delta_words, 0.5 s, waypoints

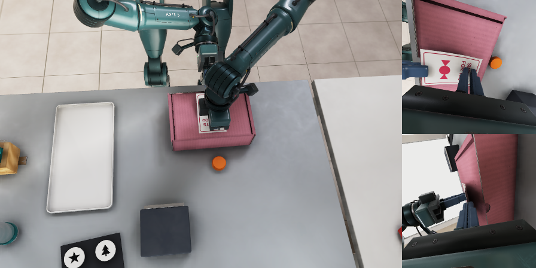R 62 752 441, 9 35 -93, -3 94 34, 0. L 74 763 351, 0 100 -2, 10 -2 -99, 6. Base. Camera 1635, 5 92 39, 100 -5 0

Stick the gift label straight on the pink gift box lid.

R down 1 open 1 L down 6 tipaway 0 open 2 B500500500
